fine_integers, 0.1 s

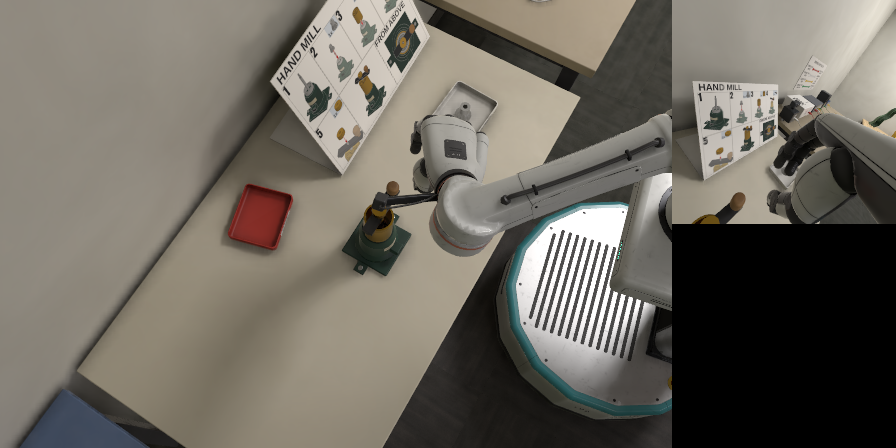R 613 179 1075, 19 -17 -97, 21 -96 21, 33, tips 21 39 176, 34 94 178, 9 94 177, -14 57 94, -30 56 85. Camera 540 695 2119, 16 -32 -94, -93 -36 -3
61284,17941,107464,29203,3406,2561,3335,2119,3892,17636,3392,9355,17793,855,9358,17733,-1412,5697,9374,-3036,5576,8480

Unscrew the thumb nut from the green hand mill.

62670,20539,107228,29532,5280,2150,3386,2093,3855,17619,3317,9377,17769,853,9377,17741,-1420,5679,9417,-2992,5576,8521
